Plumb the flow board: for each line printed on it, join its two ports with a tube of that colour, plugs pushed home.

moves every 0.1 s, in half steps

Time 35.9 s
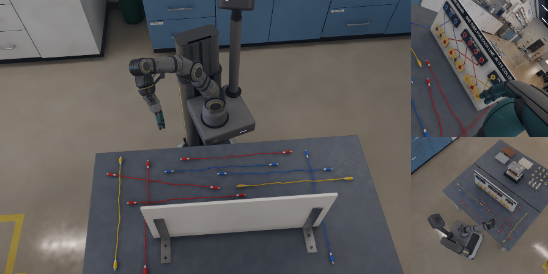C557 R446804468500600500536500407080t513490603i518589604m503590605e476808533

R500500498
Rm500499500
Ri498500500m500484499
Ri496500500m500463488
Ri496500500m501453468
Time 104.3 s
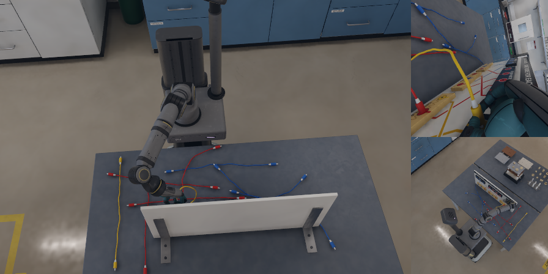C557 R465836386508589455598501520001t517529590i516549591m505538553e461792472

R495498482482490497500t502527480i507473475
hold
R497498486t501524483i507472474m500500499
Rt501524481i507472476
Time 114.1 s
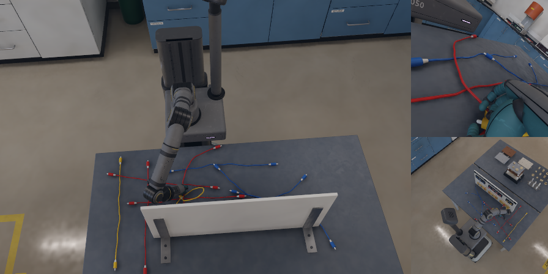C557 R459891425493599513590500543013t514521591i514557592m505537562e467803464

R517498479
R519496477
R517496475
R515496477
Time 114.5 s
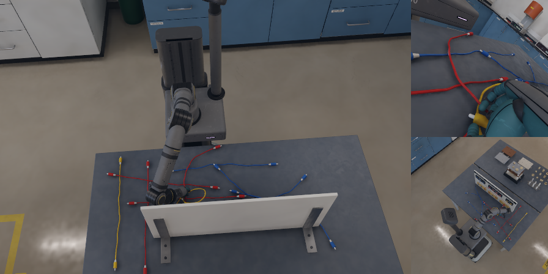C557 R462890421493599513590500543013t514521591i514557592m505537562e467805463

R509498484
hold
hold
hold
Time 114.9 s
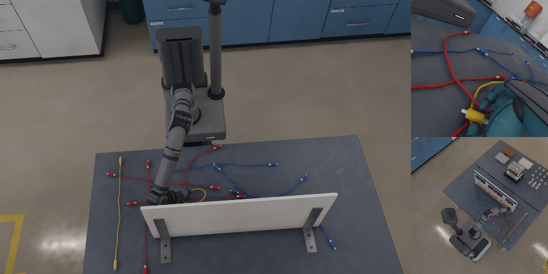C557 R463890419493599513590500543013t514521591i514557592m505537562e467806463

hold
hold
R500500496
R502500492t500503500i500497500
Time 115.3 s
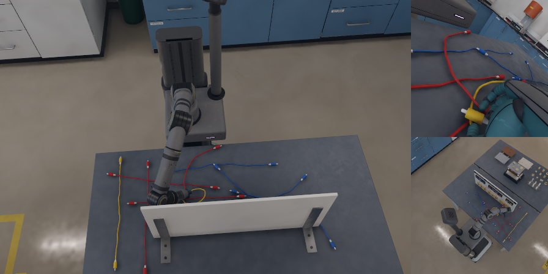C557 R463890419493599513590500543013t514521591i514557592m505537562e467806463

Rt501505500i501495500
hold
R500500498i501495500
Rt500502500i500495500
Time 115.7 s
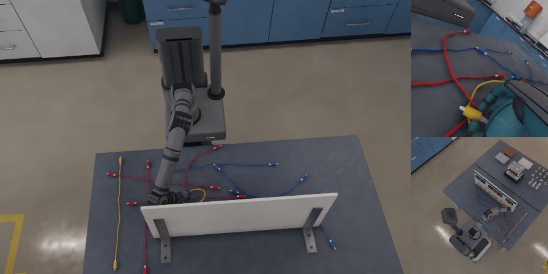C557 R463890418493599513590500543006t515526591i515552592m505537562e467807462

Ri500495500
Ri499500500
Rt500504497i501494497m500500499
Rt501511494i502489493m500500497
